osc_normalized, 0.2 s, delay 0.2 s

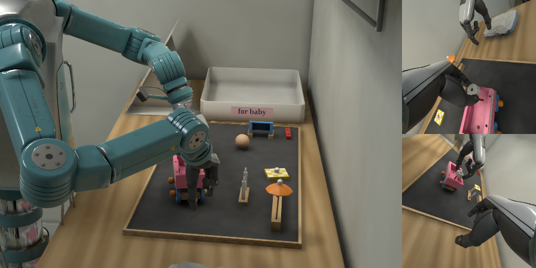R 434 -279 132, 0 0 -100, 57 82 0, 39, tips 15 9 124, 15 84 126, 6 44 74. L 434 -72 138, -6 6 -100, -67 74 9, 15, tips 15 -27 124, 15 -70 125, 6 -44 67. Base. Camera 251 -1559 791, 13 92 -37, 99 -13 1

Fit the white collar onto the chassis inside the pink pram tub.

[0.000, 0.000, 0.000, 0.000, 0.000, 0.000, 0.18, 0.000, 0.000, 0.000, 0.000, 0.000, 0.000, 0.000, 0.000, 0.000, -0.001, 0.030, -0.028, 0.005, -0.013, 0.000, 1.00, 0.000, 0.000, 0.000, 0.000, 0.000, 0.000, 0.000, 0.000, 0.000, 0.000, 0.000, 0.000]
